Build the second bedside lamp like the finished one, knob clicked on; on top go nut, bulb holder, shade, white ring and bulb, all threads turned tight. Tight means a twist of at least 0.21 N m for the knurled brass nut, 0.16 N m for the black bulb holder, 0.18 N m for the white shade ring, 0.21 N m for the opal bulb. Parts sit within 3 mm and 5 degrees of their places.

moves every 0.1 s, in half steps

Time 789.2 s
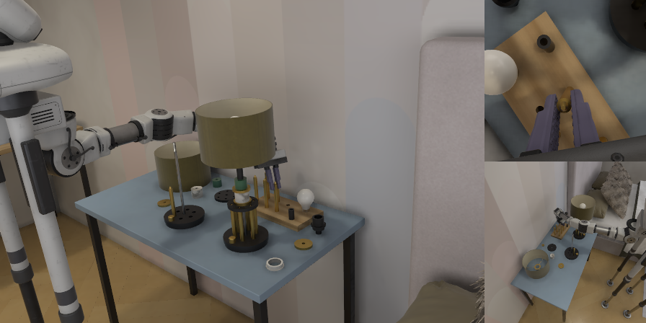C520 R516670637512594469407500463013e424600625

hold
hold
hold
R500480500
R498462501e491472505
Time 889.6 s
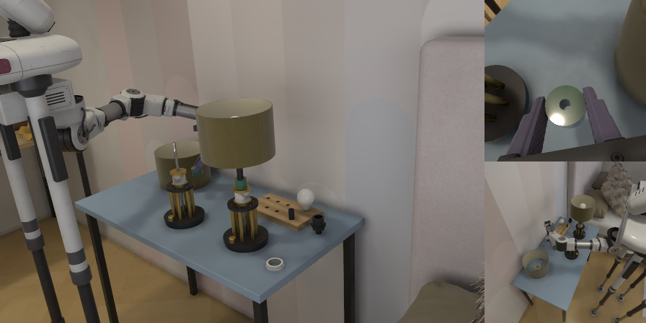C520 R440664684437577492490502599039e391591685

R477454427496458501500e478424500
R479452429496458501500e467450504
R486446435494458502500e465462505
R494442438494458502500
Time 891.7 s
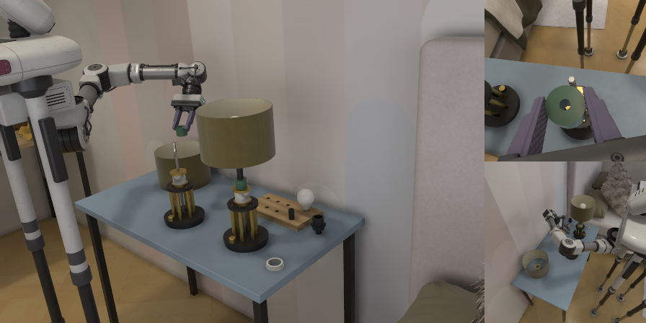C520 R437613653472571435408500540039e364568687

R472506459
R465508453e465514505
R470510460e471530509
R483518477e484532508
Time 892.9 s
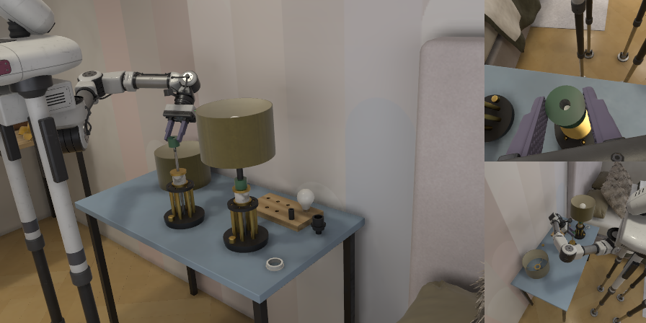C520 R431621644472571435408500540039e357574688

R500584500e501540508
R500590500e503542507
R500580500e507540506
R499564498e504536505
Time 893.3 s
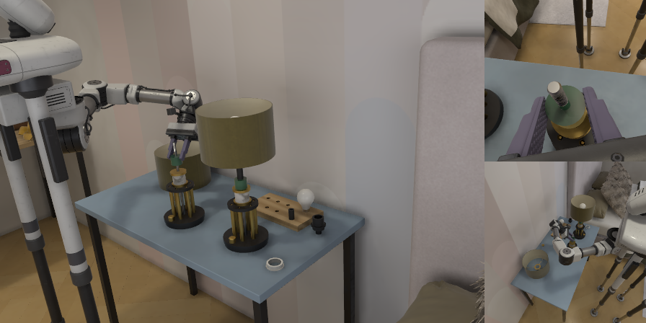C520 R431638644472571435408500540039e358583690

R499548498e503526503
R499536498e501518502
R499520498e504508500
Re500500500
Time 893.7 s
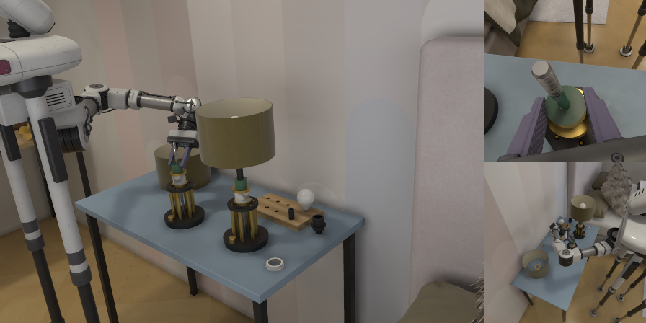C520 R431643644472571435408500540039e359587690

hold
hold
R499508498500500500511
hold
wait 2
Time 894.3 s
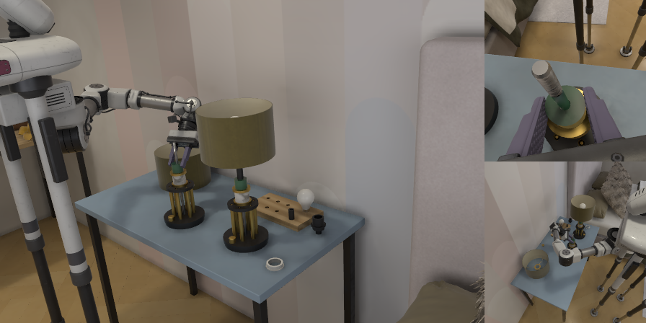C520 R431644644472571435408500540046e359587690

hold
hold
R505488509500498500500
R516474524500494500500
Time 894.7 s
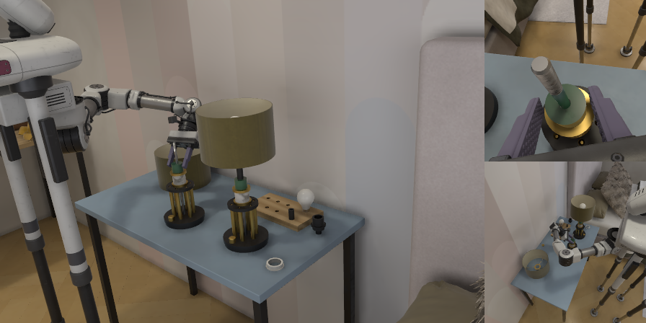C520 R431643645472570435408500539050e359587690

R529468532502488499500
R542474527502484499500
R561488515500478500486
R581502504500472500500e542504499
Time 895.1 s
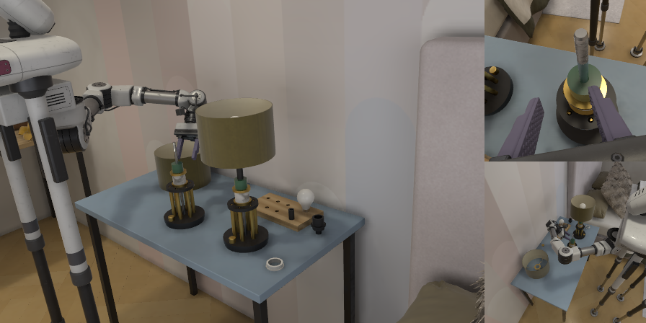C520 R441639649481571432404500527048e362585690

R597518491502466499500e552504497
R607530483504462499500
R612542475502460499500
R615546470501458497500e557526493
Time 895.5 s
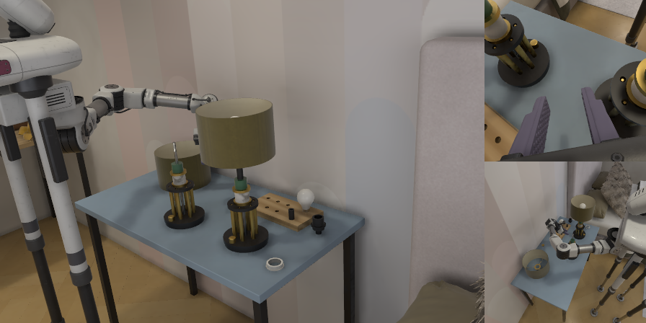C520 R463645646498571430400499501036e373588689

R614550468501458497500e554520490
R609550467504458499500
R609552465504458499500
R607552462502458499500
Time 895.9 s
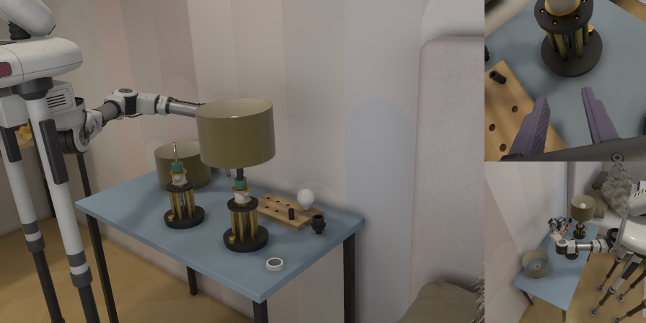C520 R485655639518573434404500473036e385592687

R607554460502458499500e561512479
R604554459502458499500e565506475
R604552459504456499500e569502472
R601556456502456499500e573504466
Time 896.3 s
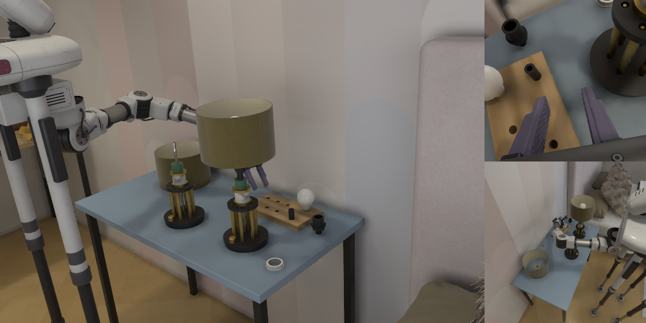C520 R506666631536574443416499446036e398595682

R601554456502458499500e578498458
R598554454502458499500e585492447
R587546459502462499500
R567536468502470499500
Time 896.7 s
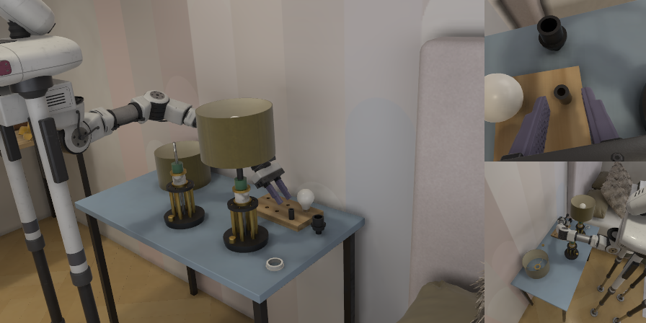C520 R525676622549574455433499426036e415595672

R542522482502482499500
R521510492502490499500
hold
hold
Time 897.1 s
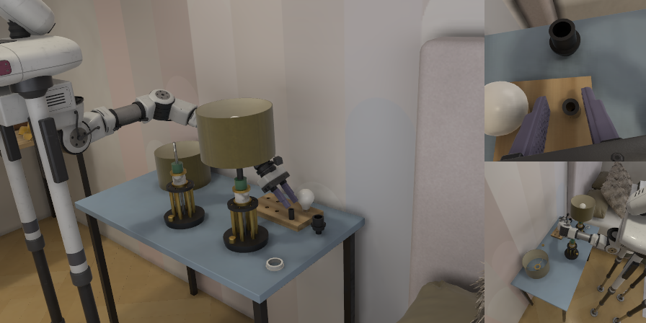C520 R529678621552574458438500422036e420593667

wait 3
R497502499
hold
hold
R500502500
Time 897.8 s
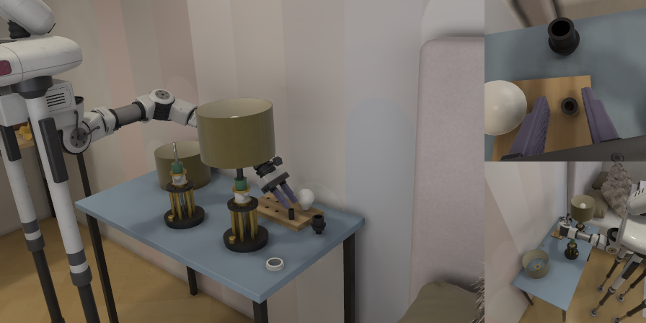C520 R528678621552574459438500422036e420593668

hold
hold
R501518497
R502534495
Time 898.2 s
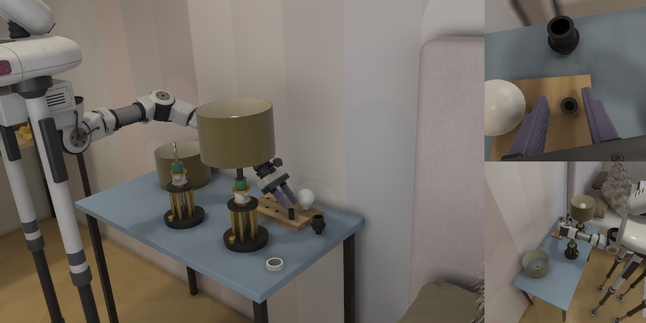C520 R528680620552574458438500422036e420594667

R502542495
R502532499499500498500
R499518498
hold
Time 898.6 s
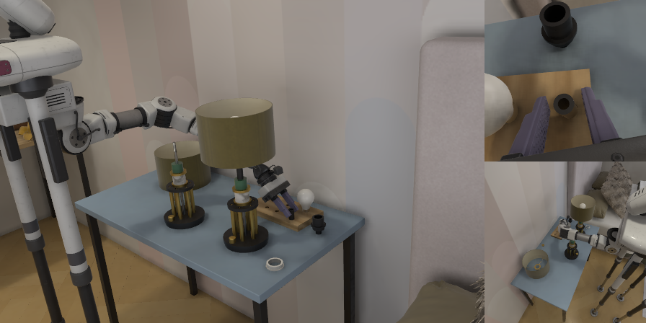C520 R529686620553574458438500422036e421600667

hold
R500500500500500500464
hold
hold
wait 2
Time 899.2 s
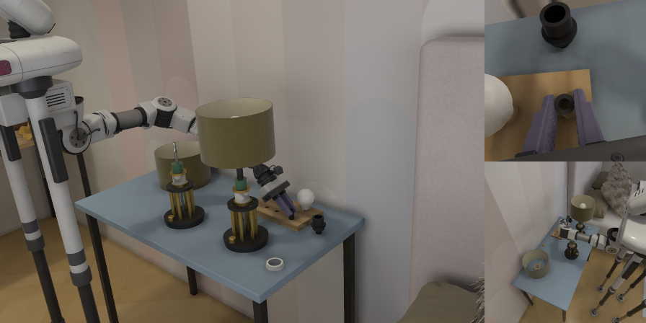C520 R529686620553574458438500422019e421600667

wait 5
R502498499
hold
hold
R500500500
hold
hold
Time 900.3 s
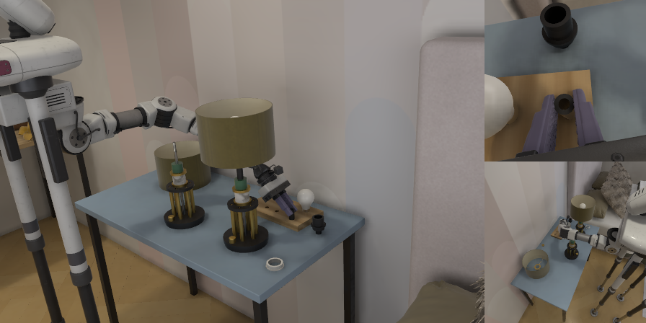C520 R529686620553574458438500422018e421600667

R500480500
R497462503
R489456517
R477464534503500501500
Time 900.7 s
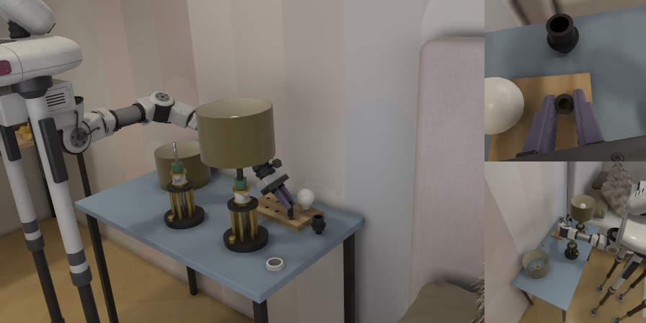C520 R527679622553574458438501422018e420595668

R459466556e459458533
R443462571505500502500e441452542
R433456577505500502500e428454547
R429450572505500502500e421454545
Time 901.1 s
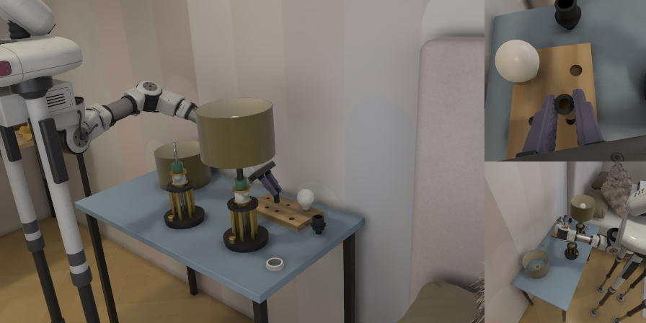C520 R516671636552576461438503422018e409587676

R427448562e420452539
R425446552504502500500
R424438543504502500500
R420432537505500502500
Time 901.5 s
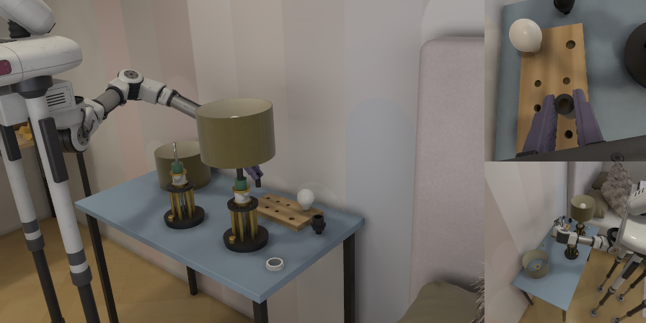C520 R501659646552577463437505422018e392576682

R419428528503500503500
R417426523505500502500
R416426517e403452504
R416424510504500500500e396474507
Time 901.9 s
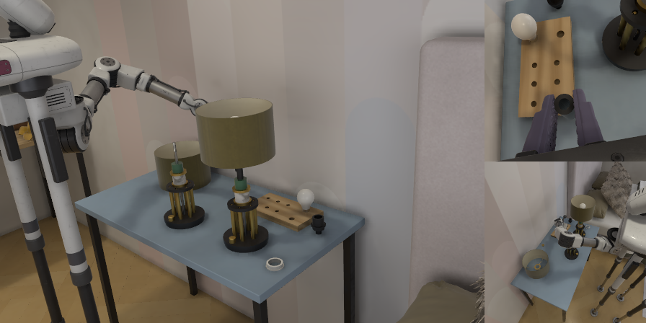C520 R483644650551579466438507422018e374563684

R416424508503500501500e391494507
R415426507503500503500e391494500
R412428505501500502500e392508498
R411428502e389514495
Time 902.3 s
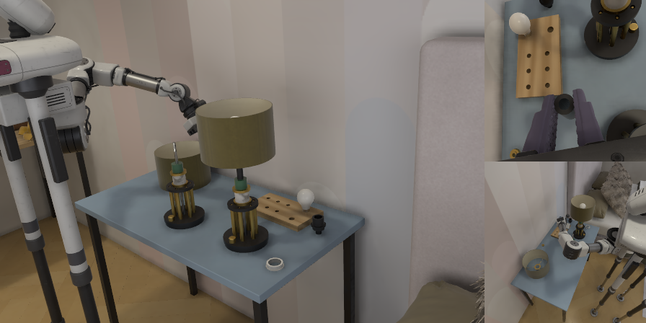C520 R466629651551580468438509422018e352561684

R408432500493500498500e386518487
R406434501489502500500
R404438500489502498500
R403440498489502498500
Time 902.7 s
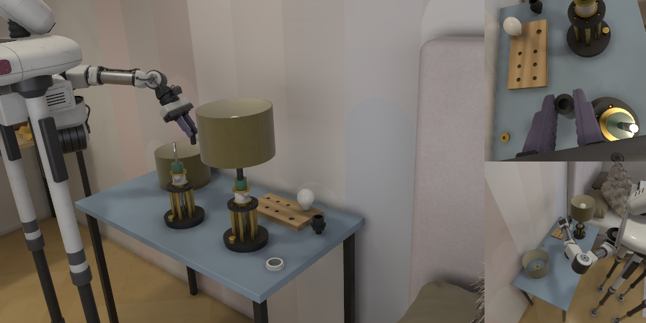C520 R446616652552578464438505422018e329565680

R403448498489500498500
R408456499489500498500
R427472500491500499500
R452486499494502500500e452518475
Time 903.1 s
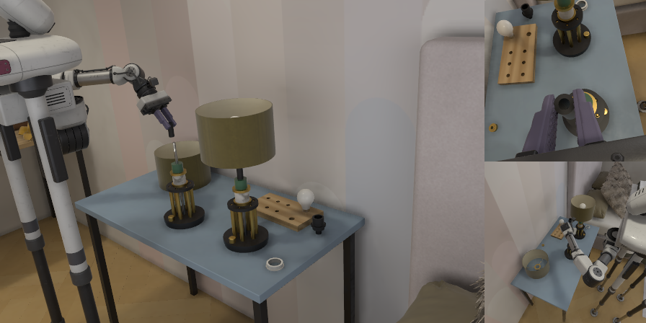C520 R429609651553575460438501422018e309571672

R478496500496502500500e481508488
R494500500
hold
R500500500
hold
R507502491
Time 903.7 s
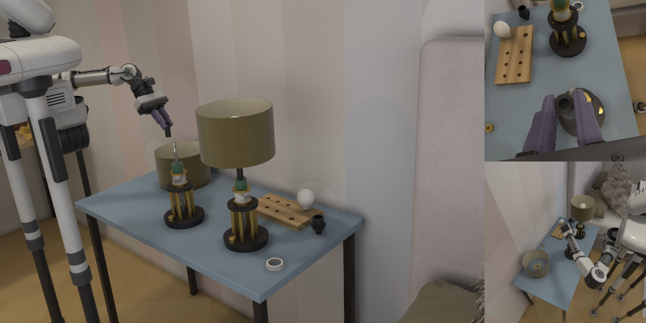C520 R427609651552574458437500422018e307572670

R519506476
R526510467
R523514470
R516516481
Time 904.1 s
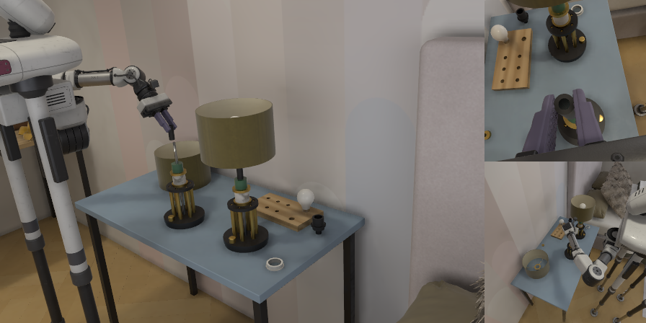C520 R432611646552574458437500422018e311570672

R508520493
R501516497
hold
R498502501
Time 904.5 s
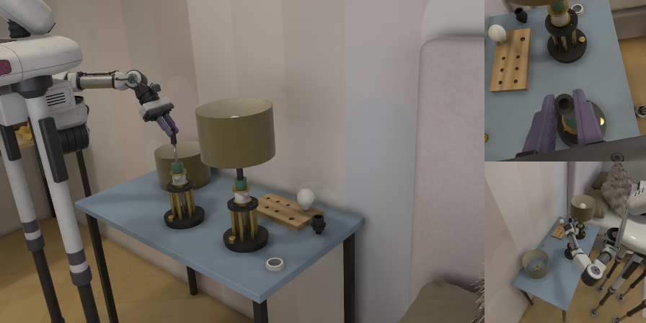C520 R433613645552574458437500422018e312570673

hold
hold
R500520500
R500542500
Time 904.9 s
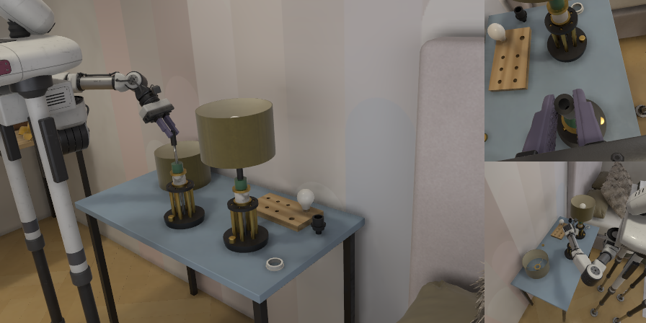C520 R433616645552574458437500422018e311571673

R499562498e505518507
R500566500e505516507
R499556498500500500500e507514506
R500542500e502512506
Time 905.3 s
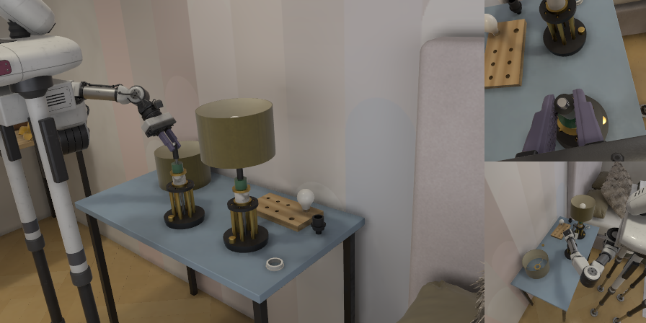C520 R433628645553574458437500422018e312575674

R498530501e503506503
R500524500
R500514500
hold
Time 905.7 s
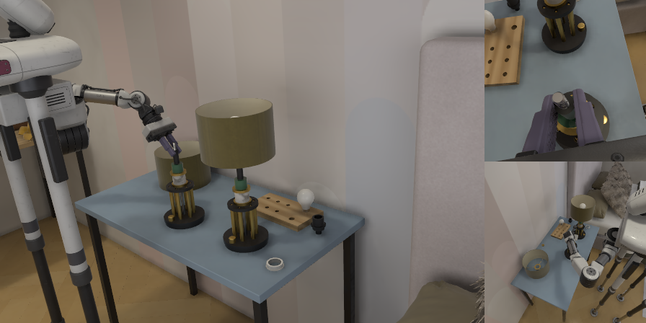C520 R433632645553574458437501422018e312576675

hold
R500504500500500500512
hold
hold
hold
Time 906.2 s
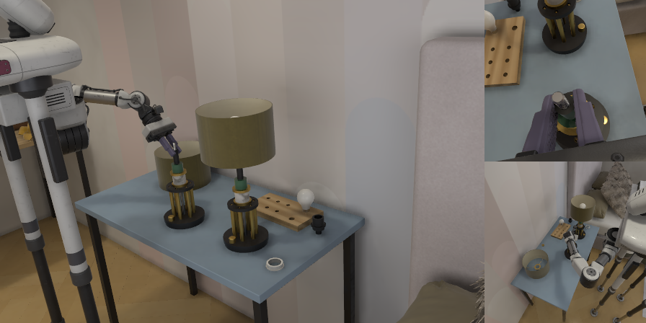C520 R433632645553574458437501422018e312576675

hold
hold
R496498501
R489486511
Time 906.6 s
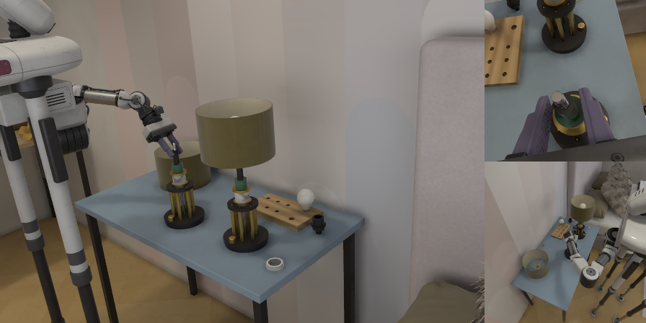C520 R433632645553574458437501422030e312576675

R483476523
R485478540
R494492553499500503514
R509514569501496504500
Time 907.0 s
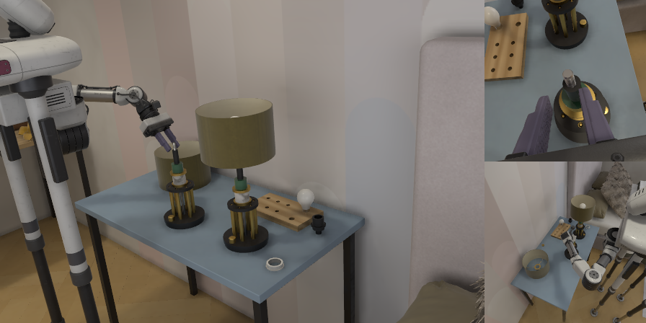C520 R430629652553574458438500422030e309578673

R525532578504492505500
R540550583505486509500e552494530
R554560580506482511500e567486535
R562570575508480510500e575486536
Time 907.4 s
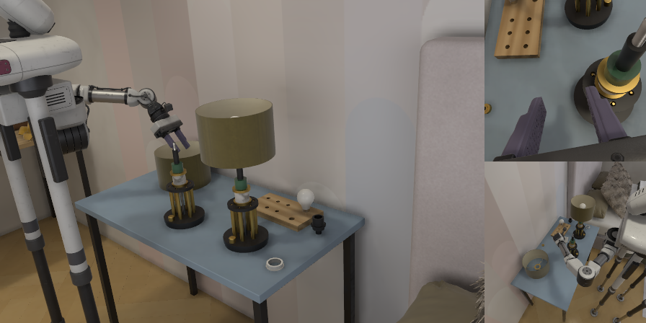C520 R437637668552578464444499417044e318578679

R568574568508480510500
R573578562509480512500
R575578557509480512500
R576578555509480512500
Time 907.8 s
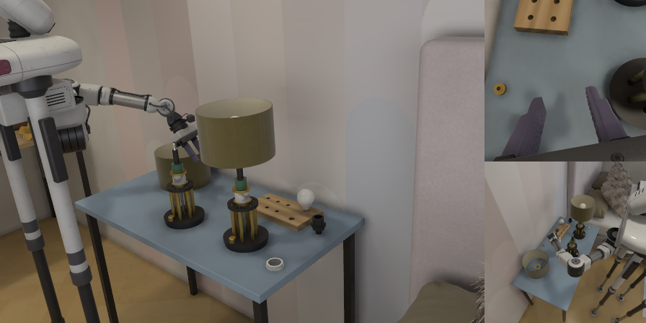C520 R451653681549583475456499410044e336579686

R576578555506480511500e605514522
R577578556506480511500e607520517
R575578557506480511500e605528512
R576576559507480512500e605534505
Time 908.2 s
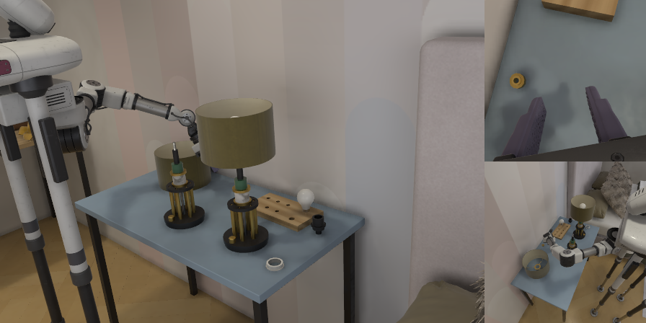C520 R466669692545588484468499405044e357584690

R575574562507480512500e606536498
R575574562504480511500e606546492
R569572559504480509500e602554487
R555562550503486507500
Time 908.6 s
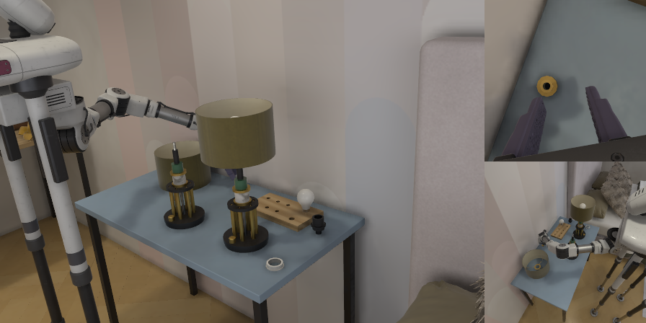C520 R481684704539592491481499402044e378593689

R539546536504490505500
R520524520
hold
hold
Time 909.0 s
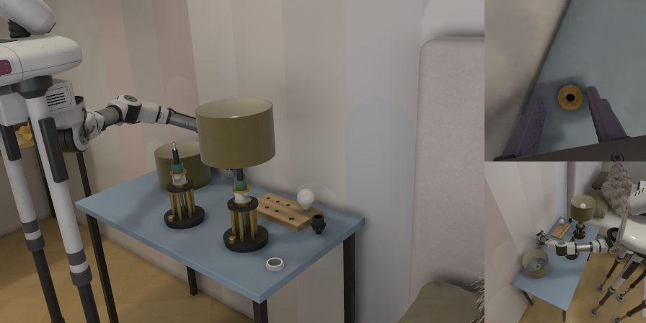C520 R486690710537593494485500401044e385599687

hold
hold
R502516495
R502528493
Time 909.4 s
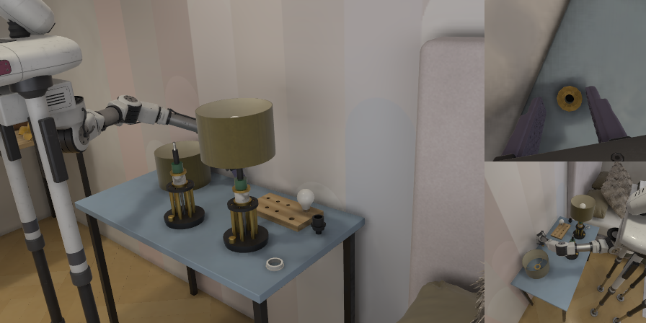C520 R486692709537593495485500401044e385599687

R502532493
R502524499
R500514500
hold
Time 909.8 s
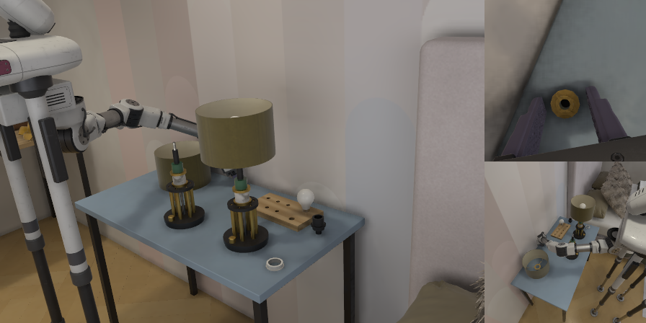C520 R486696708537593495485500401044e386603686

hold
R500500500500500500460
R500500500500500500460
R500500500500500500460
R500500500500500500464
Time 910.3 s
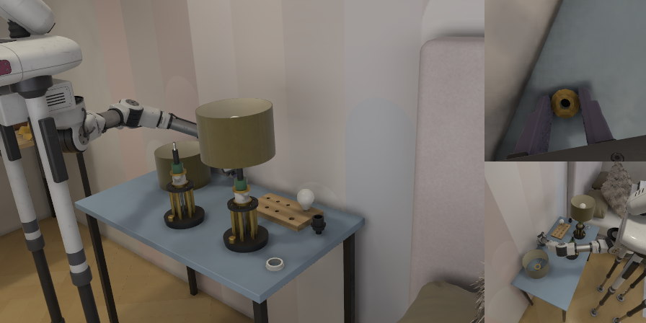C520 R486696708537593495485500401027e386603686

hold
hold
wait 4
R498478494500510500500
R497452486498518501500e491474505
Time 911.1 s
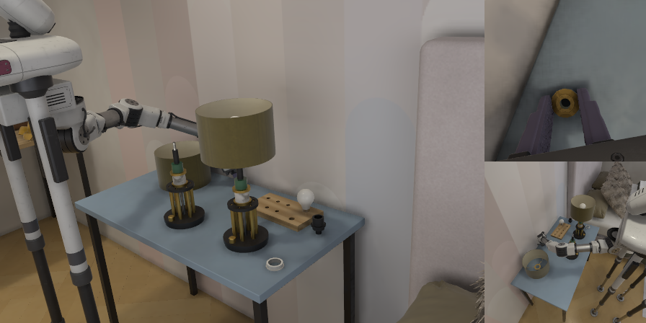C520 R486694708537593493481500402027e386603686

R493432475498528501500e486462508
R490428461498536501500
R485428454499540503500
R482430453499540503500
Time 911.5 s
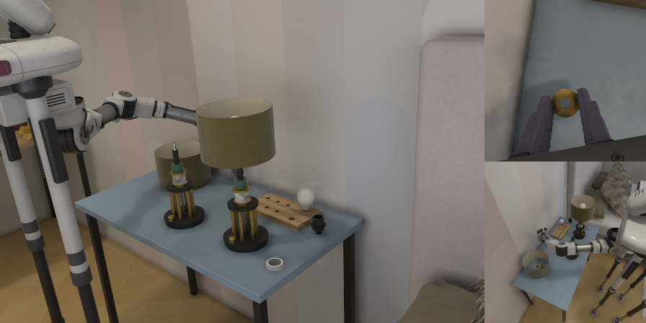C520 R484679700533593484458499409027e382595688

R480434448496540501500
R476436447496540501500e480468503
R472438444498540501500
R471440445498540501500
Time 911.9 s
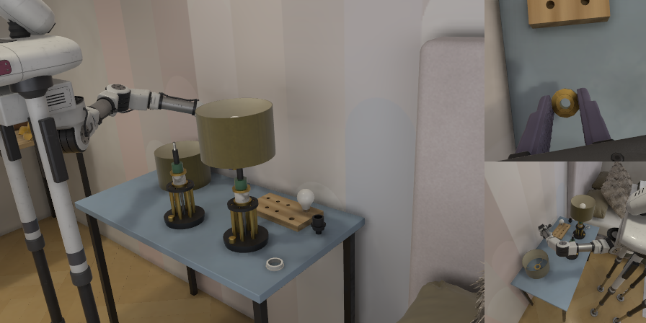C520 R479666689527593474435498424027e377588689

R467446442498540501500
R465446442498540501500
R461448442498540501500e477470500
R459448443498540501500e478472500
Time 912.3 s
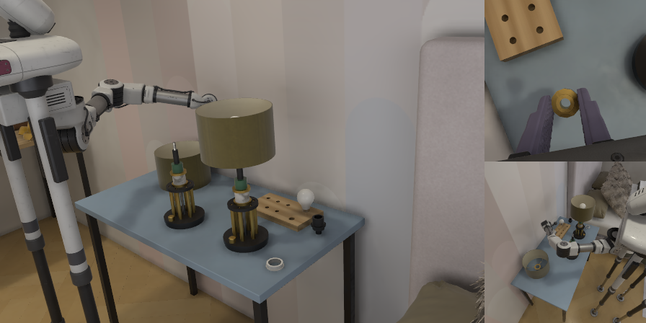C520 R471655677519592467416498446027e373583689

R457448443500540500500e480472499
R455450444498540501500e476476498
R453450449498540501500e478474498
R453448449497540499500e478478498
